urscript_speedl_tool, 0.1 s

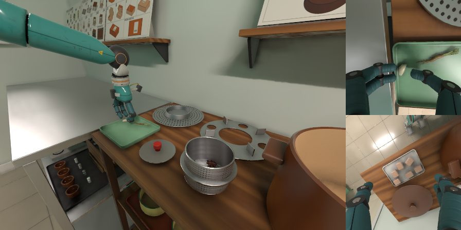R 467 69 -160, 0 100 0, -38 0 92, 126, tips 0 -75 146, 12 74 147, -12 74 147. L -190 253 500, -5 100 6, 70 8 -71, 26, tips 0 22 130, 12 -21 130, -12 -21 131. Base. Head 42 25. Camera 269, 0 42 91, 100 0 0

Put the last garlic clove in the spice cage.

speedl(in_tool([0.000, 0.000, 0.000, 0.00, 0.00, 0.00]), a=5) # right
rq_move(0) # right
set_thumb([0.000, 0.000, 0.000]) # right
set_index([0.000, 0.000, 0.000]) # right
set_middle([0.000, 0.000, 0.000]) # right
speedl(in_tool([-0.002, 0.054, 0.016, 0.00, 0.00, 0.00]), a=5) # left
rq_move(202) # left
set_thumb([0.000, 0.000, 0.000]) # left
set_index([0.000, 0.000, 0.000]) # left
set_middle([0.000, 0.000, 0.000]) # left
set_base([0.000, 0.000, 0.00])
set_head([0.00, 0.00])
